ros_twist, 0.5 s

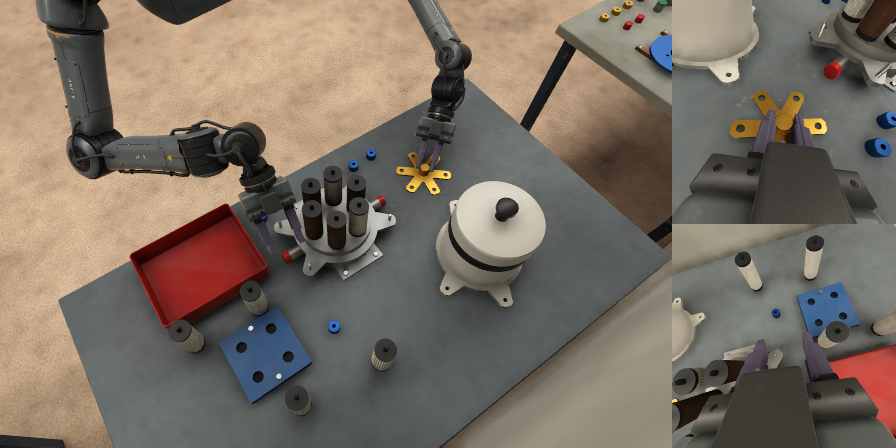R 544 -198 208, 67 -13 -73, -20 -98 0, 50. L 516 266 30, 44 -69 -58, -84 -54 0, 25. Base. Camera 913 -360 994, -38 30 -88, 63 78 -1

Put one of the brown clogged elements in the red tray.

right_twist: {linear: {x: -0.078, y: 0.173, z: -0.034}, angular: {x: 0.02, y: 0.17, z: 0.16}}
right_gripper: {position: 0.050}
left_twist: {linear: {x: 0.000, y: 0.000, z: 0.000}, angular: {x: 0.00, y: 0.00, z: 0.00}}
left_gripper: {position: 0.000}
cmd_vel: {linear: {x: 0.000, y: 0.000}, angular: {z: 0.000}}
